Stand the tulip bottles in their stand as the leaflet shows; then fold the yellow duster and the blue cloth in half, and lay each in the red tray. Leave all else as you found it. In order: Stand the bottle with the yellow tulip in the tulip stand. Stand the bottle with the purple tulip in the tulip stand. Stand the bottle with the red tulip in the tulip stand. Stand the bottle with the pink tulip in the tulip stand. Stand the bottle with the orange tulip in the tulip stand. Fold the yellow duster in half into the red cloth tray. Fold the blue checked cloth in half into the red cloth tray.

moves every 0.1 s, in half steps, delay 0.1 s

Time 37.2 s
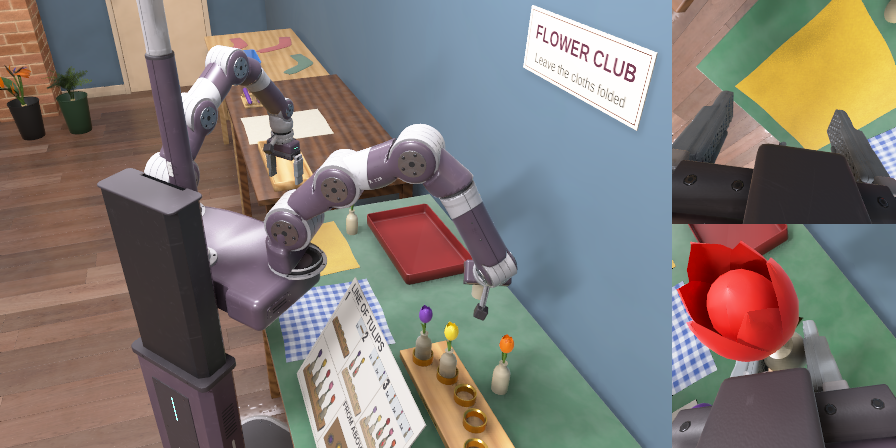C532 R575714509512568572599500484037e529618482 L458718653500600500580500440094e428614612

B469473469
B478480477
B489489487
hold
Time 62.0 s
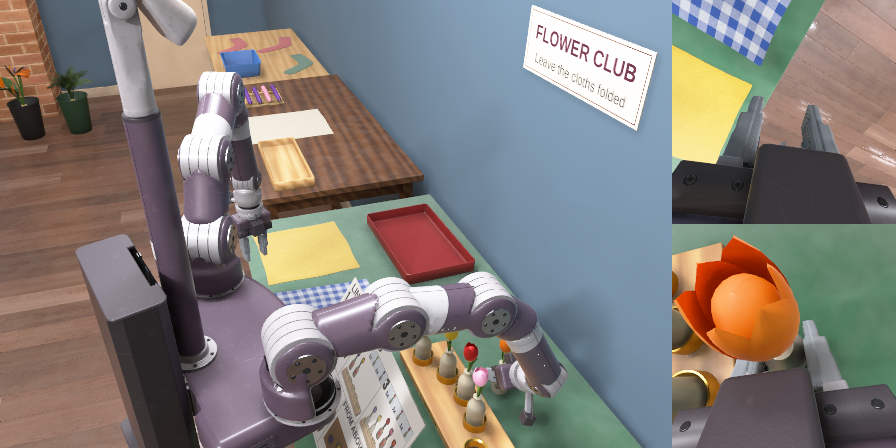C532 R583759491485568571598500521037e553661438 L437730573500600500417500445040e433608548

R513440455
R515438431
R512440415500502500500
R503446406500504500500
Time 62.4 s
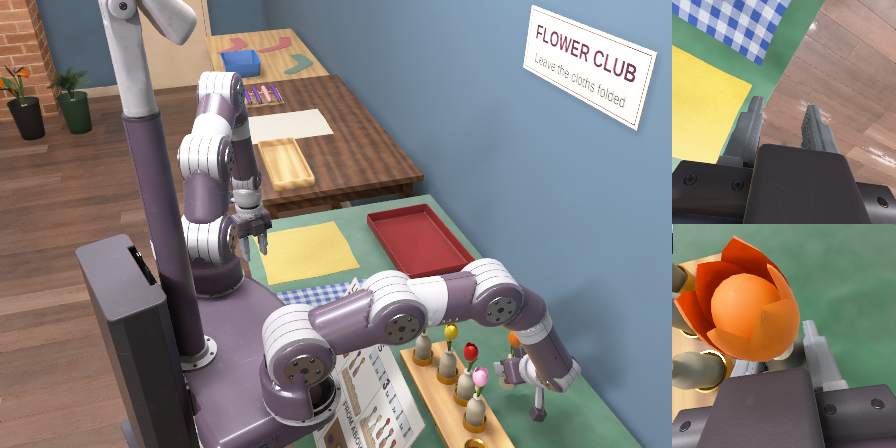C532 R586747480485568571598500520037e553650429 L437730573500600500417500445040e433608548

R494452401500506500500
R480460400500510502500
R466470402500512502500
R453478405500512500500
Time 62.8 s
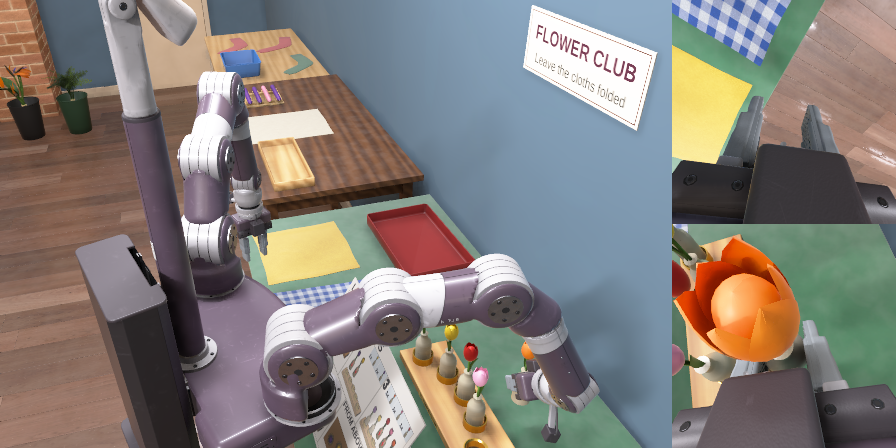C532 R584737460491568572599500513037e551638415 L437730573500600500417500445040e433608548

R443488410500514500500
R431502421500514502500
R422514432500514502500
R425528450500512502500
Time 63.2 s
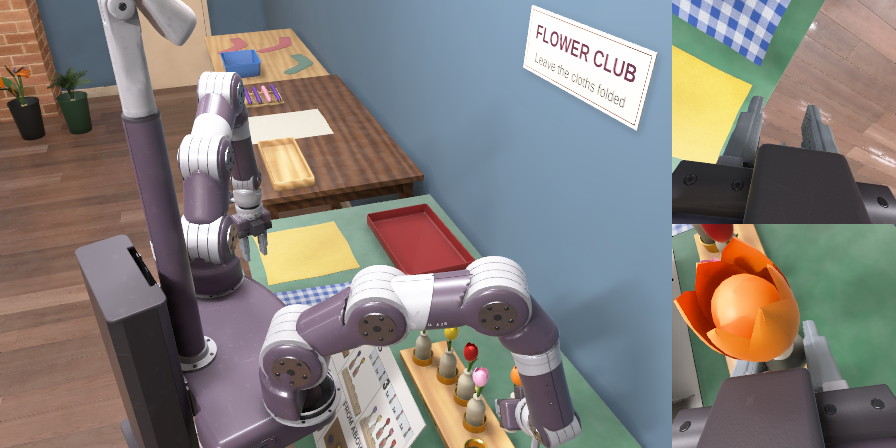C532 R571736442499568573600500502037e545632402 L437730573500600500417500445040e433608548

R435536469500508502500
R457534490
R476528502498500500500
R490516503498500500500
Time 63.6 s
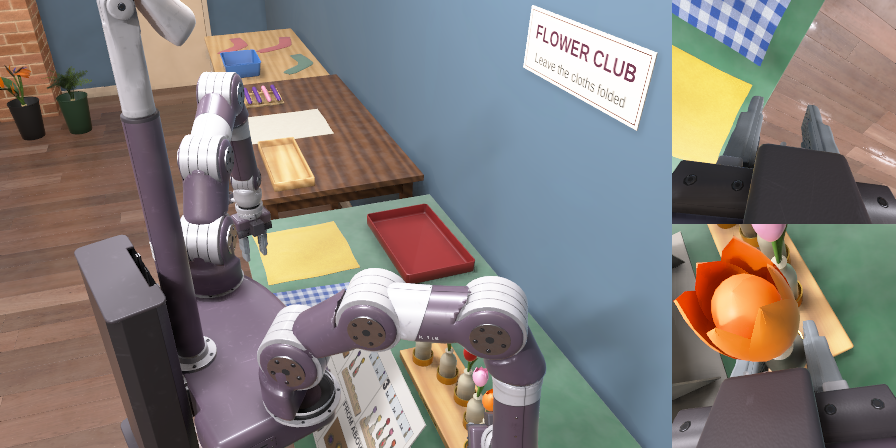C532 R560743437502568573600500497037e545636397 L437730573500600500417500445040e433608548

hold
hold
hold
R497500510
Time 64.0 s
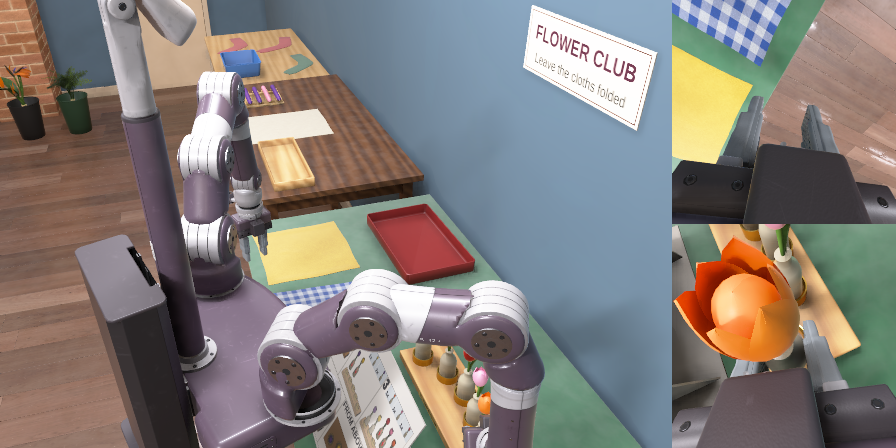C532 R559745437502568573600500497037e545637397 L437730573500600500417500445040e433608548

R498504522
R499508528
R499510526
R498514516
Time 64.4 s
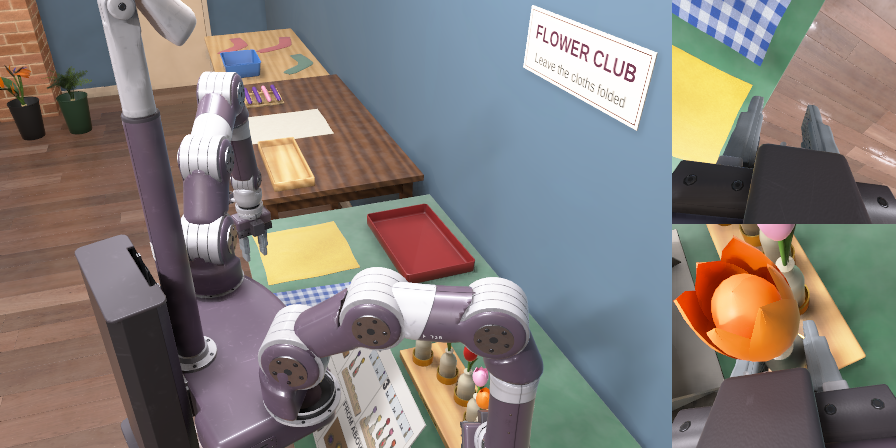C532 R559747442502568573600500497037e547639402 L437730573500600500417500445040e433608548

R497520506
R500522500
R498524500
R498522498
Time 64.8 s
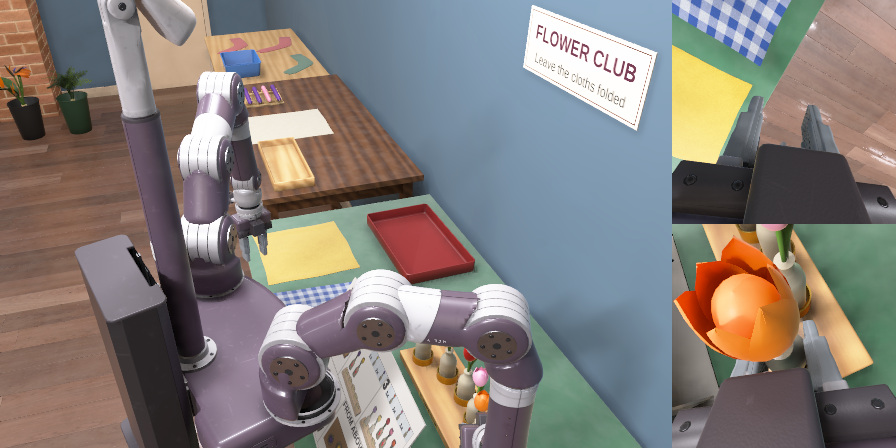C532 R559752443502568573600500497037e548644402 L437730573500600500417500445040e433608548

R498518498500500500519
R498510498
hold
hold
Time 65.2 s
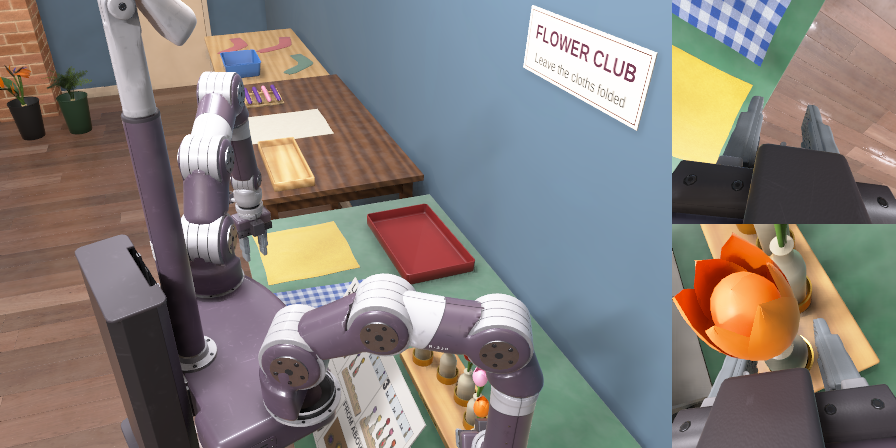C532 R559755443502568573600500497056e549646402 L437730573500600500417500445040e433608548

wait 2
R497490486 L511504495500502500500
R497480470 L527508491500506500500
R497466449 L548514485500512500500
R498458438498502498500 L564520478500516500500
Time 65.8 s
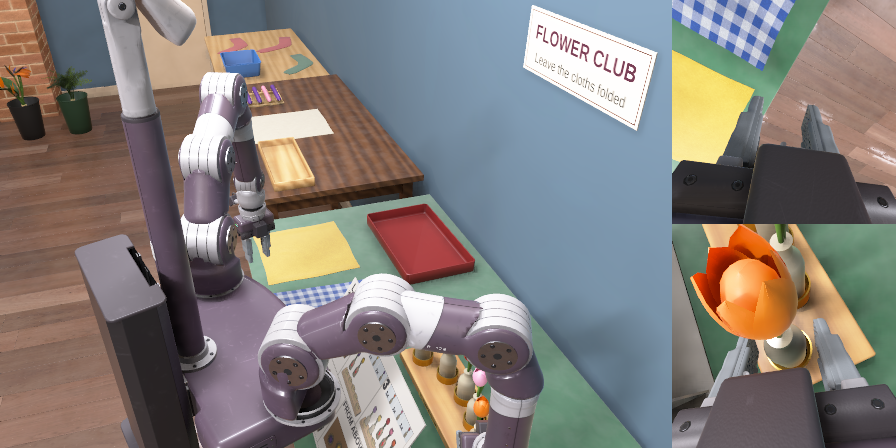C532 R559752439502568573600500497056e547643397 L441732572499600500415499447040e437610549

R502462442493510489500 L579526476500518498500
R505470452486518482500e474452475 L587530474500520498500e538514502
R508470461480520482500 L581528476500518498500e563524494
R510466465476520483500 L570524479500516498500e557522494
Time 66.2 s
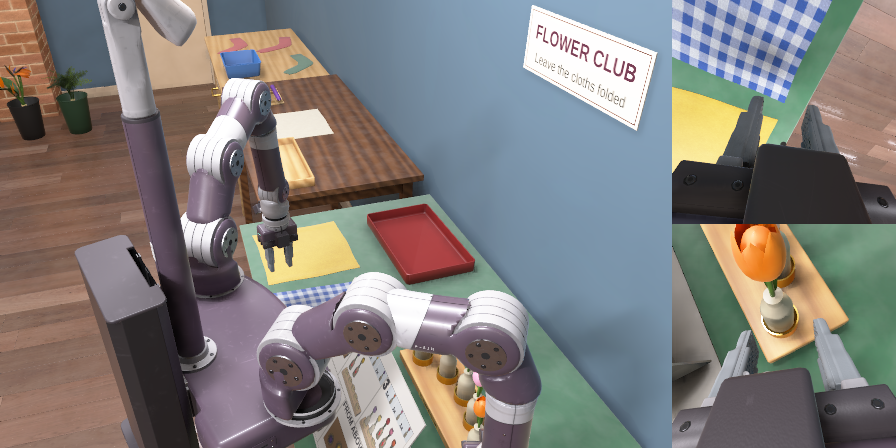C532 R560745428513572569599493490056e542635392 L456737567500600500409499458040e447613548

R511460469471520485500 L552518485500512498500e543516494
R513456473469520489484 L533510489500508498500e527510495
R516448481471522491500 L515504495e514504499
R519440488473524493500
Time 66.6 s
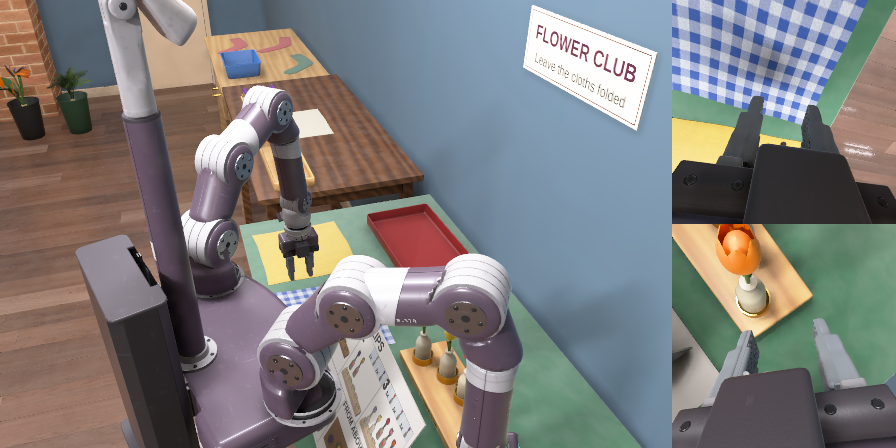C532 R563736421532583547594477476040e532618398 L468741564499600500406499467040e458617547

R522434498474526495500
R523430510476530496500
R522426522480532498500
R519422530486534501500
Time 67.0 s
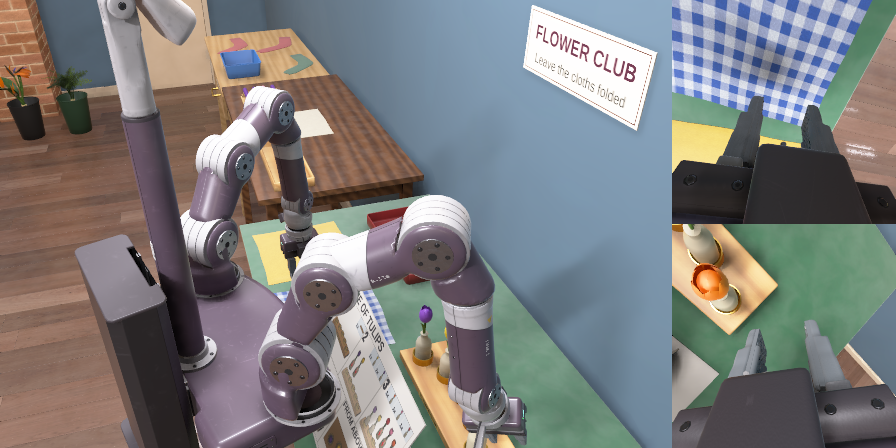C532 R568722421542588523587468462040e520604413 L468741564500600500406500467040e458617547

R516422538492536499500
R514424546498538498500
R507426553504536500500
R500430558508536501500
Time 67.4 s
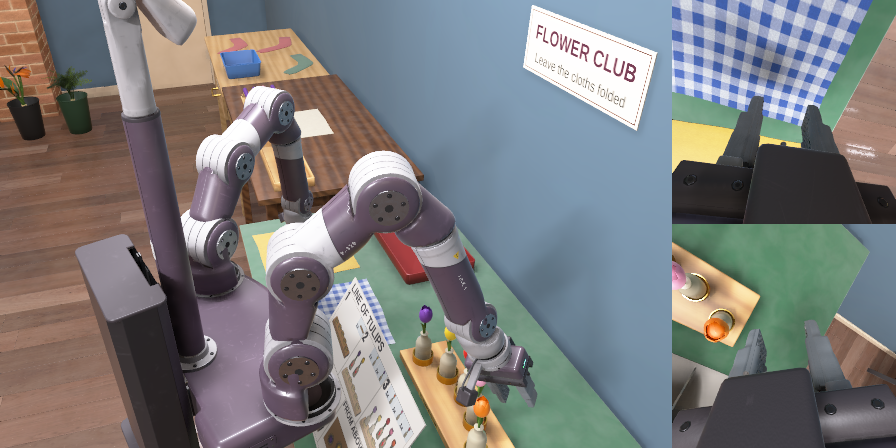C532 R572705430546588506574465442040e503597422 L468741564500600500406500467040e458617547

R496436562512536501500e456486518 L500498498e500500498
R490440563514534503500
R486444565518532506500
R479450566519532508500
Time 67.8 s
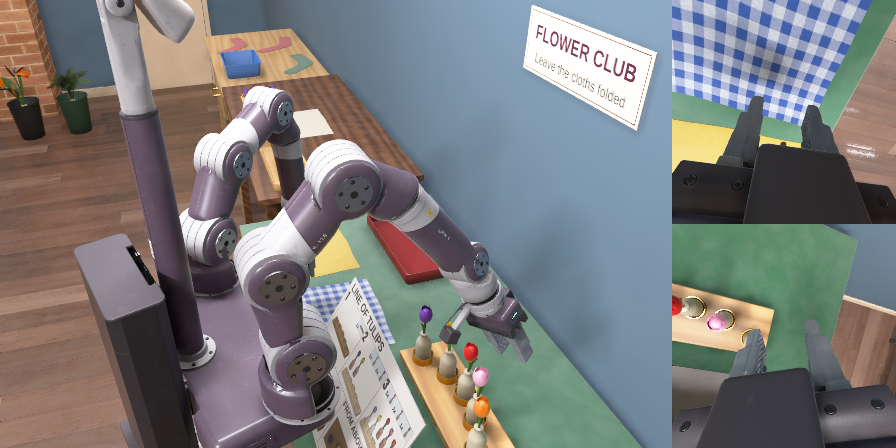C532 R570691443546589500556472422040e494594424 L468741564500600500406500467040e458617547

R471454567521532510500
R463458567521530510500
R455464566519530512500
R449472565519530514500
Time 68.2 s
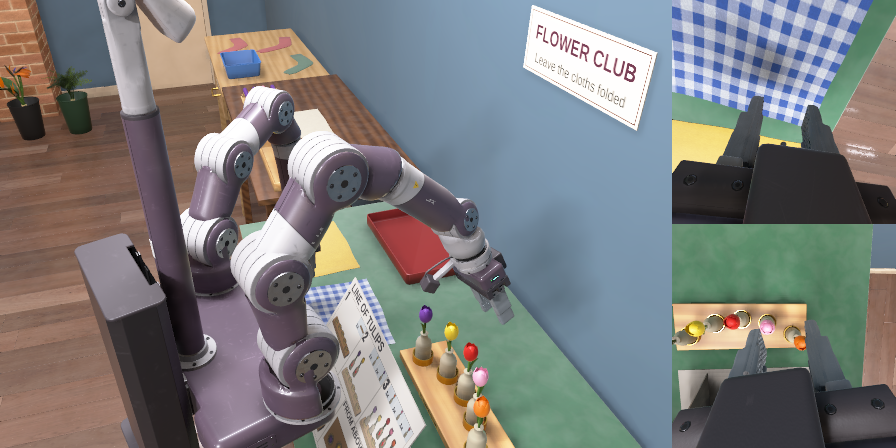C532 R563682458540592503537487408040e489592426 L468741564500600500406500467040e458617547

R445478565517532514500
R438484560515532514500
R432492558515532514500
R426498555515532514500
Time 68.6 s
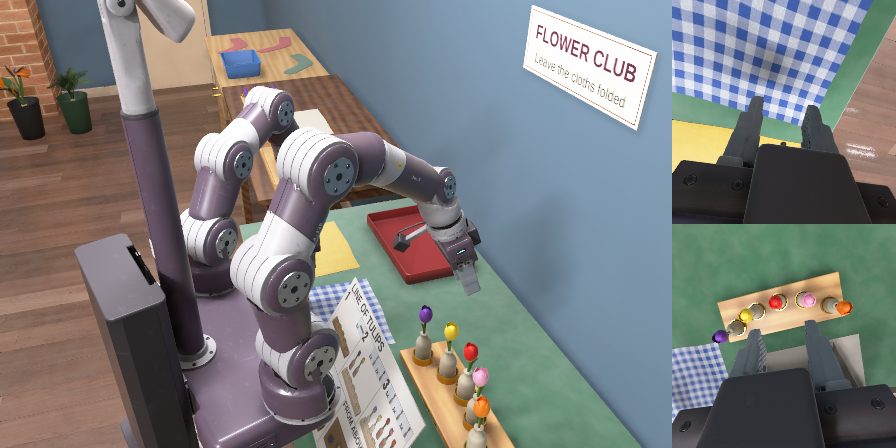C532 R550677472532594504514500401040e486591427 L468741564500600500406500467040e458617547

R420504552513534513500
R419510548513534515500
R415518546511534515500
R413524542511534515500
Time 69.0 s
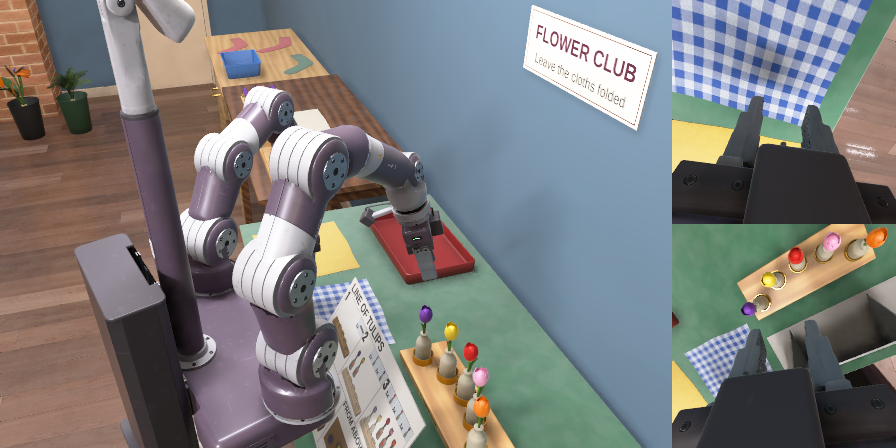C532 R533678484525597506488509401040e484591429 L468741564500600500406500467040e458617547

R410530537508534517500
R408536535508534517500
R408542533507536515500
R409544529505536515500
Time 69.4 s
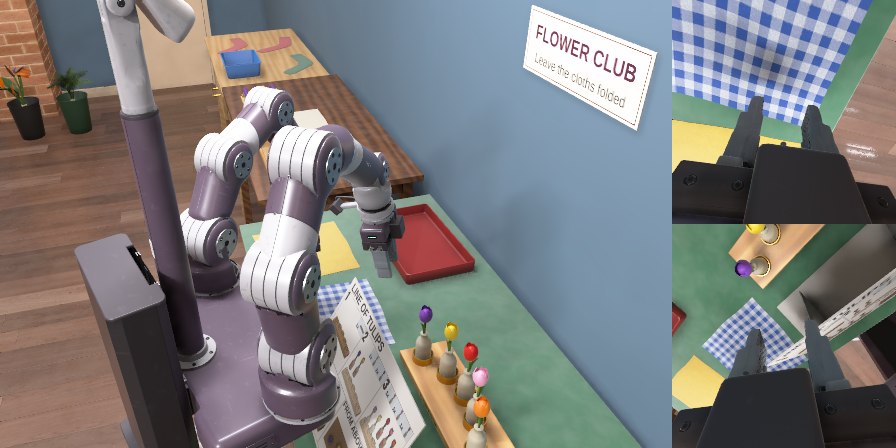C532 R513685492516599505462511408040e482593434 L468741564500600500406500467040e458617547

R411548523503536514500
R415552522503536514500
R424552517501536514500
R430552515501536512500
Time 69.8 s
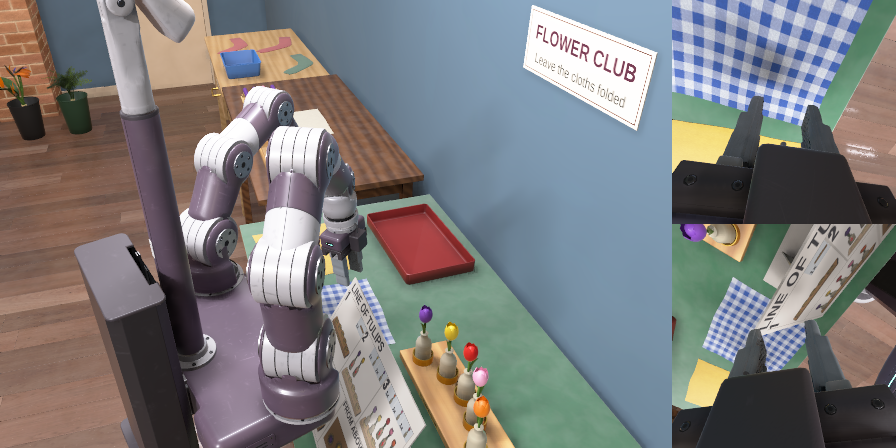C532 R494695497508600503438507422040e480596442 L468741564500600500406500467040e458617547

R441550510501536510500
R453546507499538508500
R468542503499538506500
R480536502501536506500
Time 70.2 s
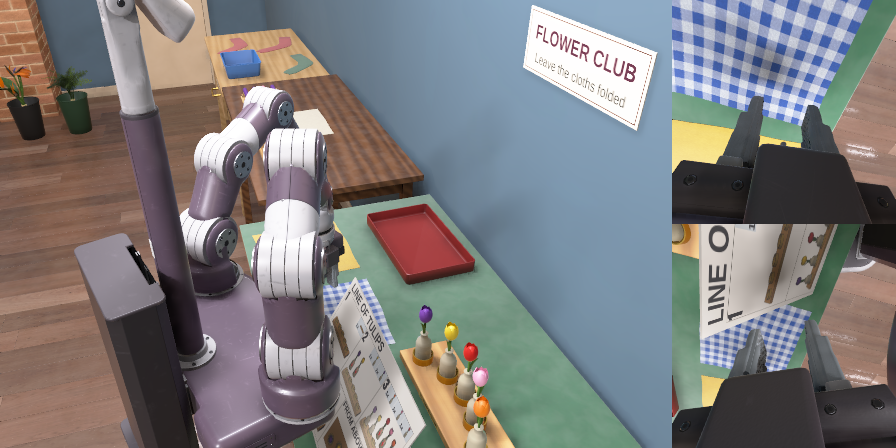C532 R483704500503600500421502439040e478599448 L468741564500600500406500467040e458617547

R494526499502534504500
R504516498500530502500
R508510497500522502500
R508504497500514500500
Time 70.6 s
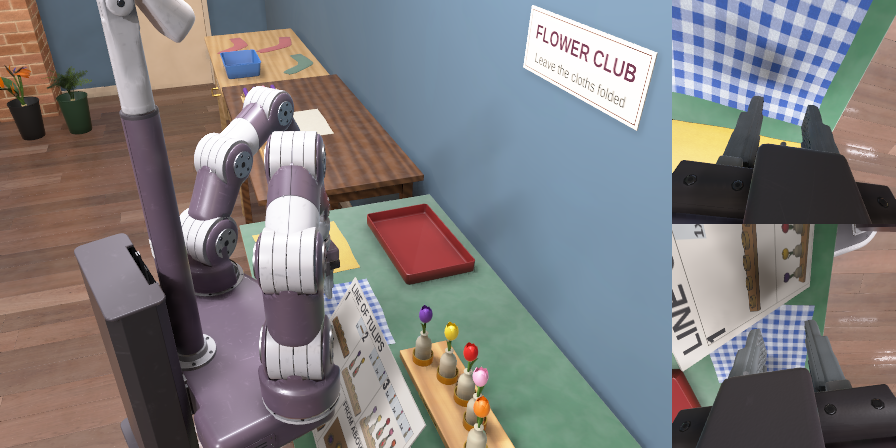C532 R481711500500600499407500463040e479602453 L468741564500600500406500467040e458617547

hold
hold
R500498498502500500500
hold
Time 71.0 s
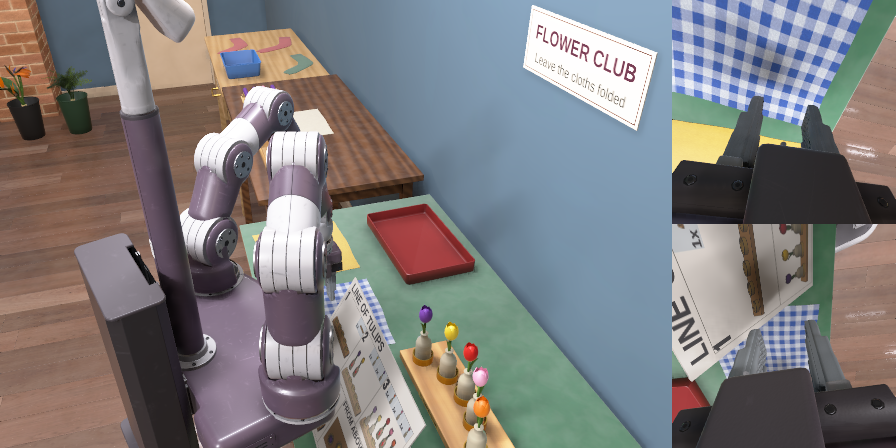C532 R482711500500600499406500467040e479602453 L468741564500600500406500467040e458617547

hold
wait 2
R500500496
R501500494
hold
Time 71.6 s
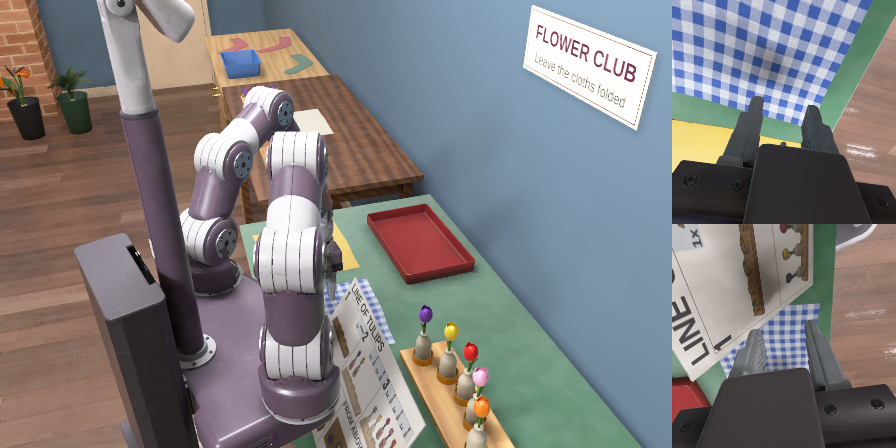C532 R482711500500600500406500467040e479602453 L468741564500600500406500467040e458617547

hold
hold
B501502500
B503508499
B506517498
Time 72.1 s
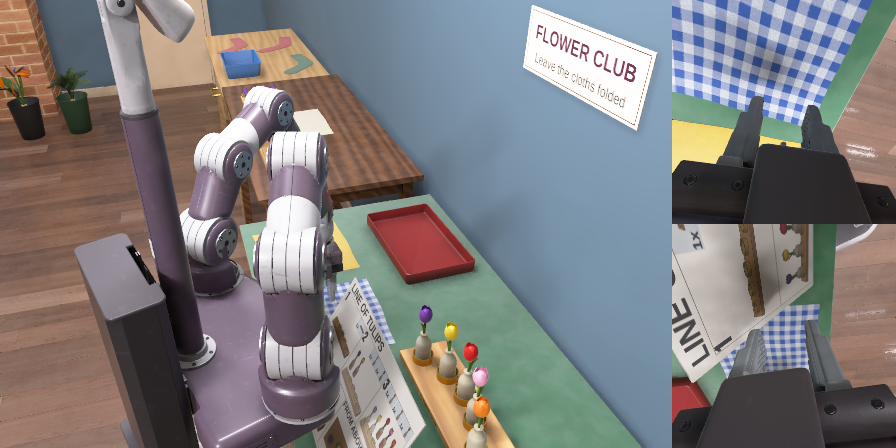C532 R482711500500600500406500467040e479602453 L468741564500600500406500467040e458617548

B510525498
B513534498
B516542497
B518549496
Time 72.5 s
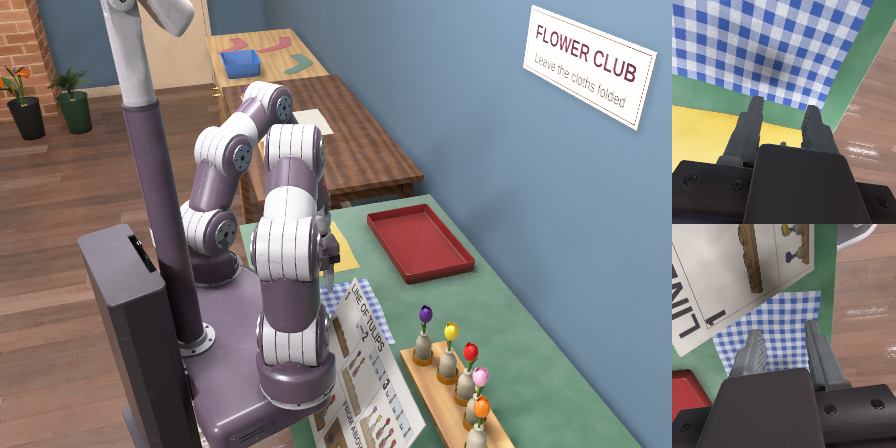C532 R480711512500600500405500467040e476602468 L467741576500600500405500467040e455617563

B520553496
B522558495
B524562495
B525565495
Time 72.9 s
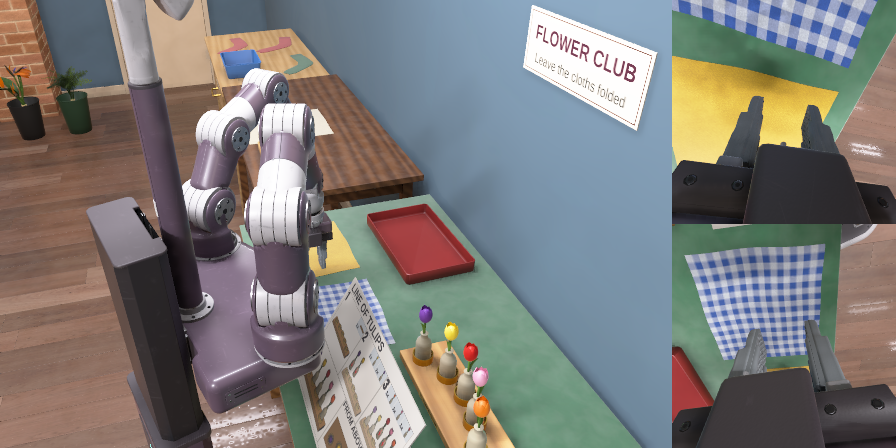C532 R476711537500600500405500469040e471602494 L463741601500600500405500469040e452617589

B525565495
B525565495
R498498498 B524563495
B523561495
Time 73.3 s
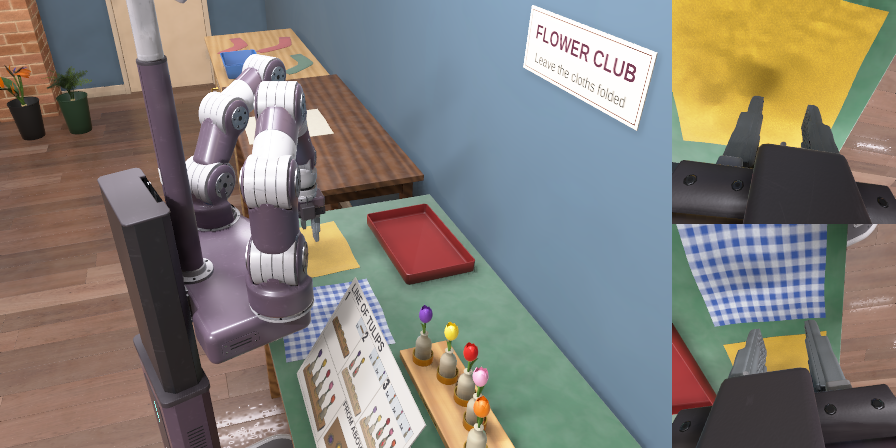C532 R471711566500600500405500470040e466602523 L460741631500600500405500470040e448617618

B521557495
B520552496
B518545497
B514538497
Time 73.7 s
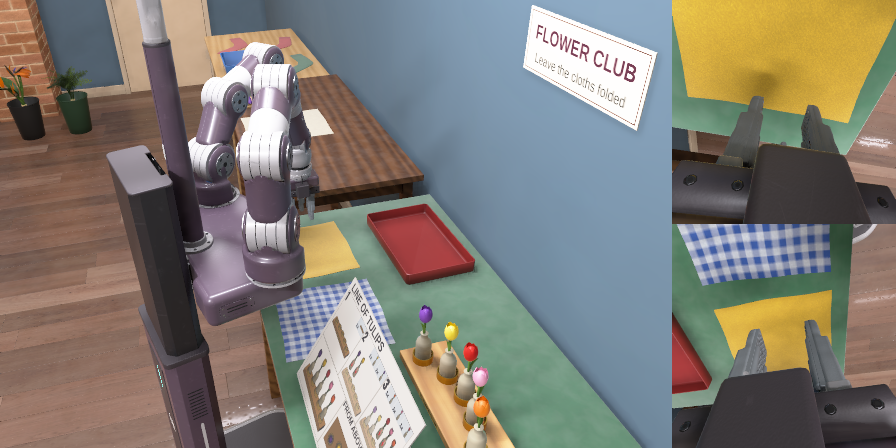C532 R467711591500600500404500471040e462602546 L457741656500600500404500471040e445617641

B511530497
B508522498
B505513499
hold
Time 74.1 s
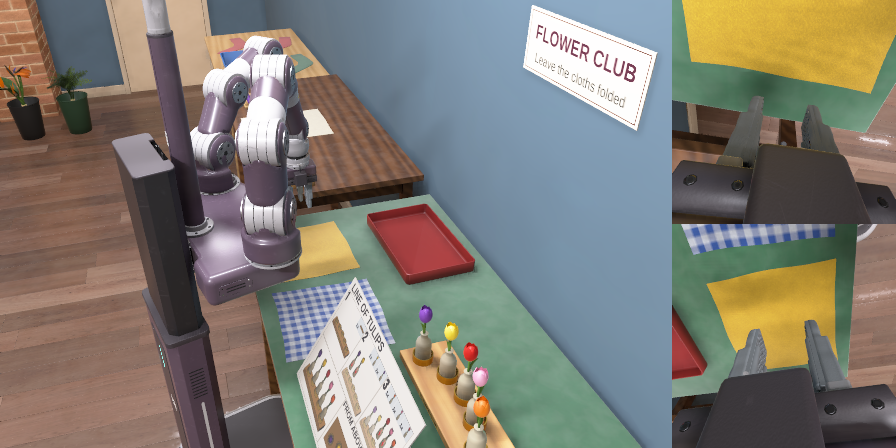C532 R466711603500600500404500472040e460602556 L456741668500600500404500472040e444617652

hold
hold
hold
hold
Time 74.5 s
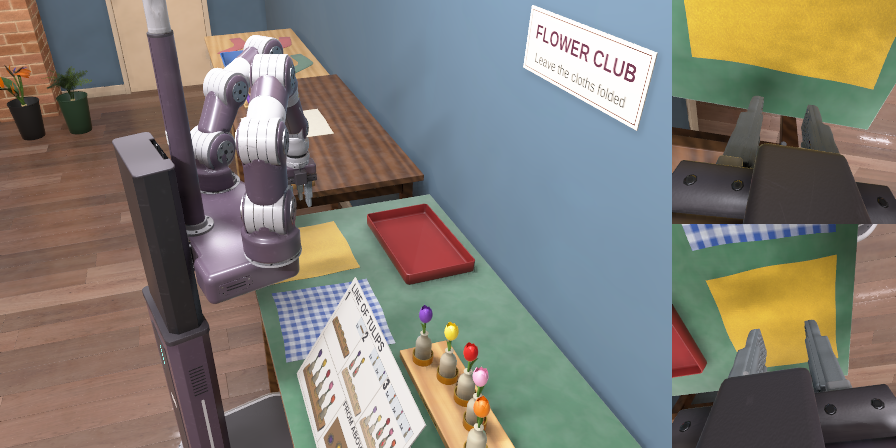C532 R466711603500600500404500472040e460602556 L456741667500600500404500472040e444617652

hold
hold
hold
R502514496e502514502 L501504494
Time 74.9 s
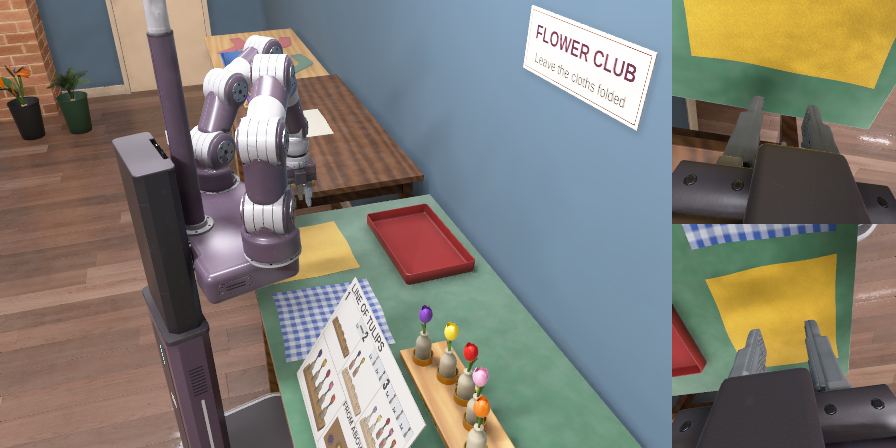C532 R466711604500600500404500472040e460602556 L456741668500600500404500472040e444617652

R504534498 L501512492
R506556499 L501522490
R510574499 L501528488
R512586499 L502534484500502500500
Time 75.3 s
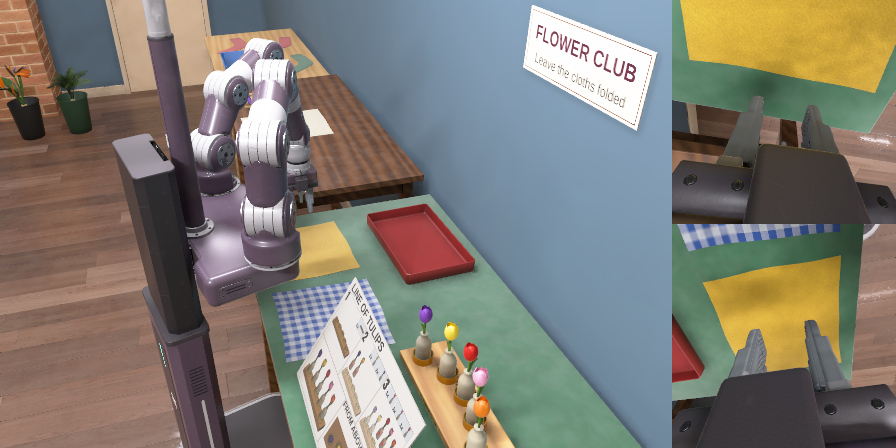C532 R467720604500600500404500472040e462609563 L456745667500600500404500472040e446622653

R512588499502502500500 L504534484
R512586499 L504534484
R510584497 L502532484
R510580497502502498500 L501532486
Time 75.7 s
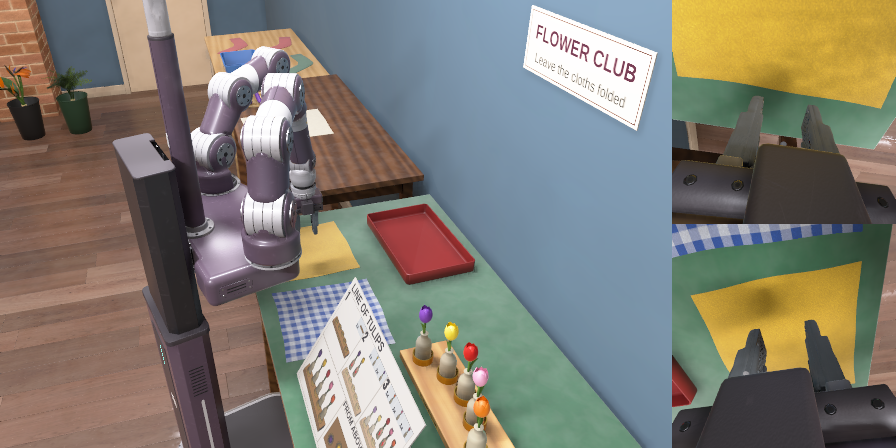C532 R470740604499600499404499473040e465622573 L457753664500600499404500473040e450628655

R510574497e506534519 L501530486e521528514
R508568497e511556527 L501528488502502500500e517526512
R508562499e506530519 L501526488e512528503
R506556499 L501526490
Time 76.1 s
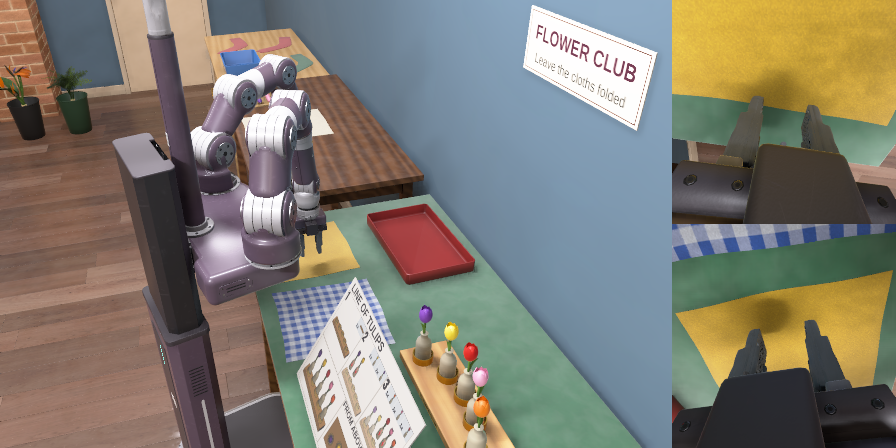C532 R472754604500600500404500474040e467631578 L457759662500600500404500473040e453633656

R504550498 L499524492
R504542498 L499524494
R502534498 L499524494
R500528498 L500524496
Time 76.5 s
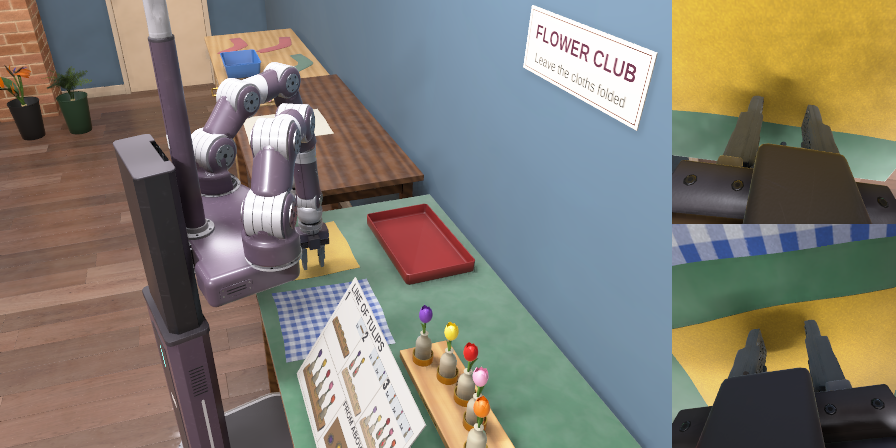C532 R473766604500600500404500474040e469643583 L457766660499600500404499474040e455640657

R500524498 L500522498
R500514498 L500514498
hold
hold
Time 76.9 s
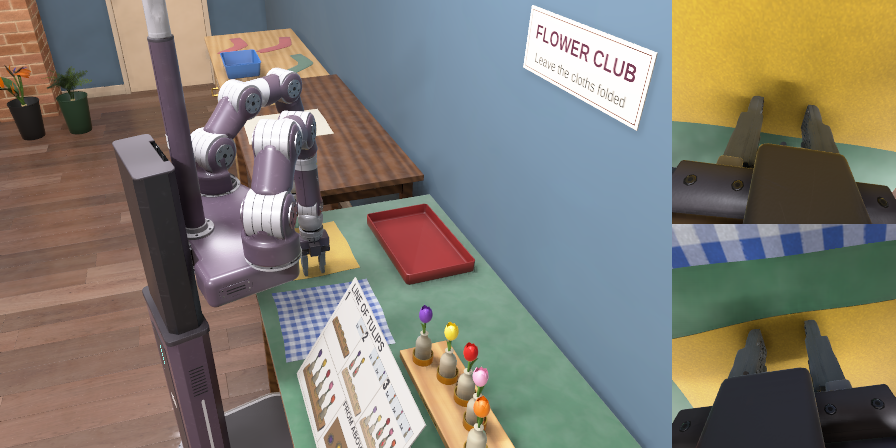C532 R473770604500600500404500474040e469645584 L458769660500600501404500474039e456642658

hold
R500504498500500500490 L498506500498500500490
R500504498500500500490 L498504500498500500490
R500504496500500500490 L498504502500500500490
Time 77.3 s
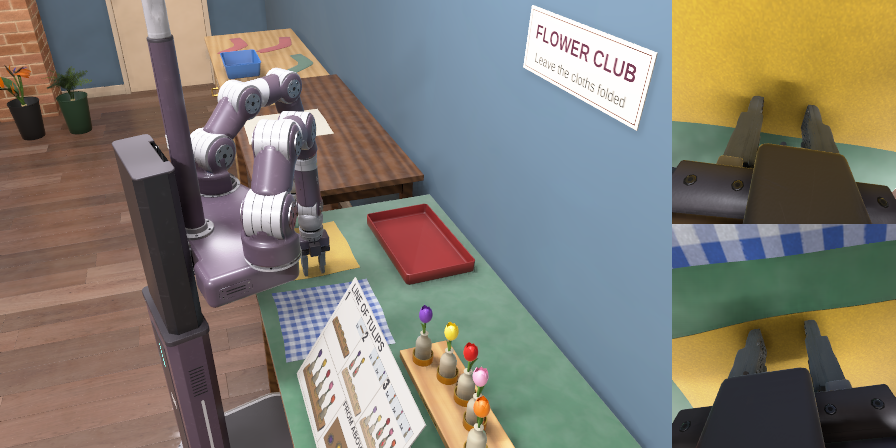C532 R473770604500600500404500474030e469645584 L458769660500600500403500474030e455642658

R501504494500500500490 L498504502500500500490
R501504494500502500490 L498504502500500500490
R501504492500502500490 L498504502500500500490
R501504492500500500490 L498504504500500500490
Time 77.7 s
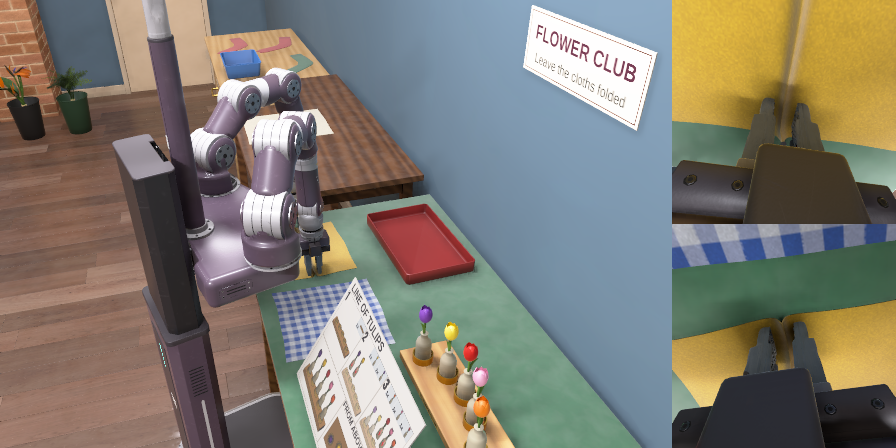C532 R473770604500600500403500474012e469645584 L457769661500600500403500474012e455642658

R501504492500500500494 L498504504500500500494
R501506492498500500494 L500504504500500500495
hold
hold
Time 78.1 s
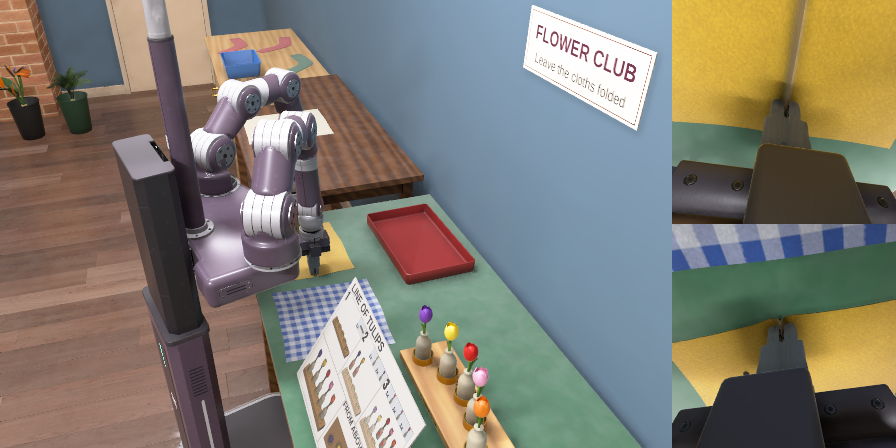C532 R473770603500600500403500474003e469645584 L457769661500600500403500474003e455642659

R501490492 L500490502500500502500
R501470492 L500470502498500502500
R501442494494500501500 L500442500493500505500
R499422492488500503500 L498420500489500509500
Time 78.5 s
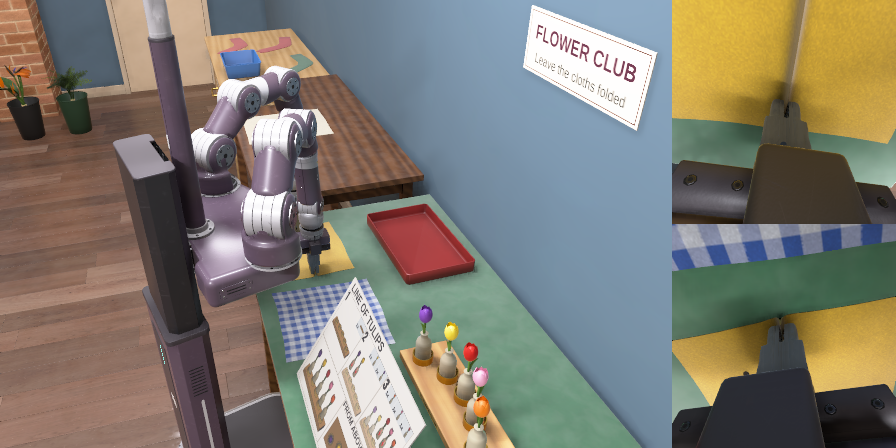C532 R473766603500600500403500474003e469640582 L457765661499600498403498474003e454636657

R499408492486500503500 L500406500487500511500
R499402494488500501500 L500400502489500511500
R499400492494500499500 L500398502495500506500
R501402492500500500500 L502398500504500498500
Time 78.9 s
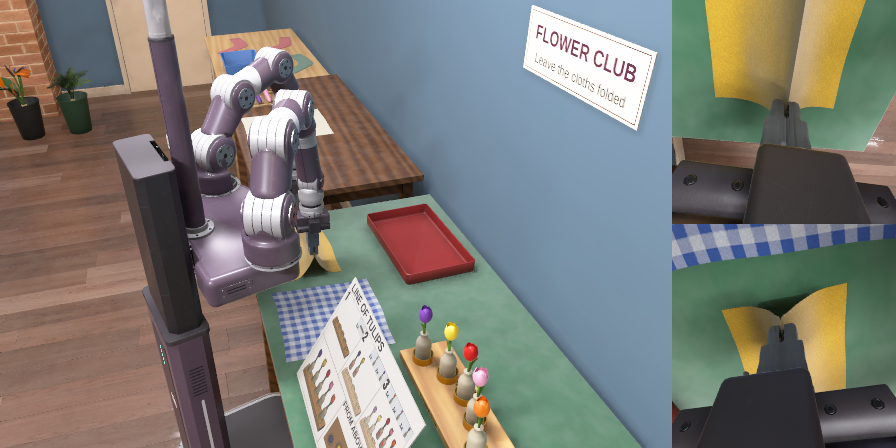C532 R473746603498600493403497474003e467624575 L457745661492599490404490475003e448620651

R515404493504500498500 L514402501511500495500
R533412493506500499500 L532410503513500493500
R560432498506498499500 L560430506511498493500
R586452501504498498500 L586450509509498493500
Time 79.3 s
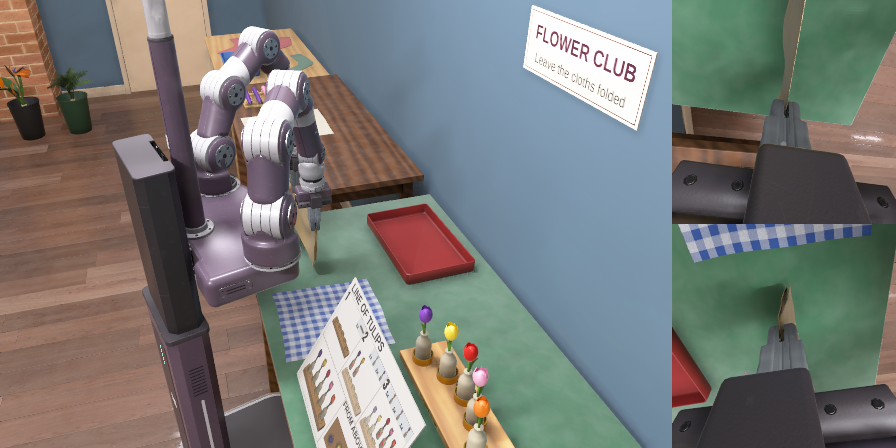C532 R478726604499600499403499474003e469612564 L462726661497600497404496474003e443606639

R602470502 L599468512
R606480503 L603478512502500498500
R606486503498500498500 L605484512502500498500
R608488503 L605486510504500496500
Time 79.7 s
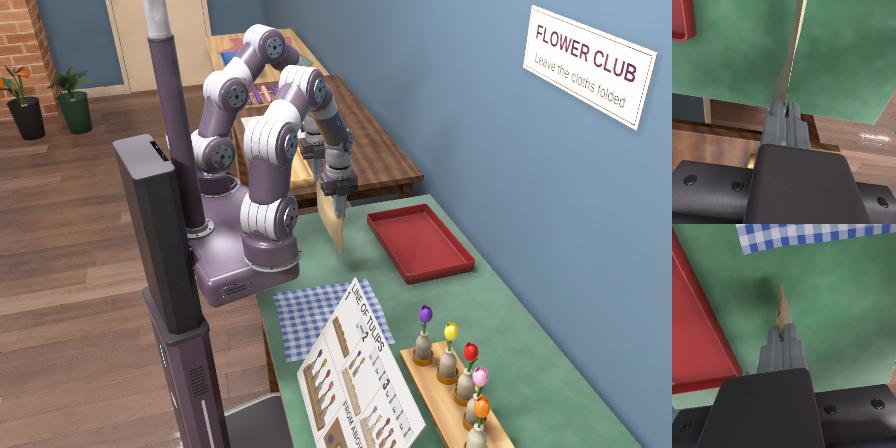C532 R499720606499600501404499473003e479612563 L483720663499600499404499473003e452609637

R608492501500500496500 L605490510505500494500
R608494501 L605494510507500493500
R610498501501500494500 L607496511507500489500
R614500501503498492500 L609498513507500487500
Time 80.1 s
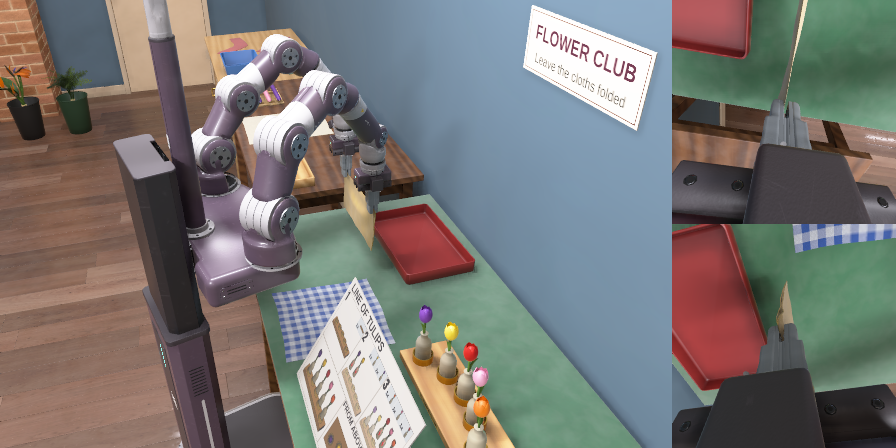C532 R522719608500600502404500473003e491617564 L506719665502600502404503473003e462617636

R614500501505498490500 L611500513510498485500
R614500501507500489500 L611500511510498483500
R614502501507500487500 L611500511510500479500
R614502501508500485500 L611500513512500477500
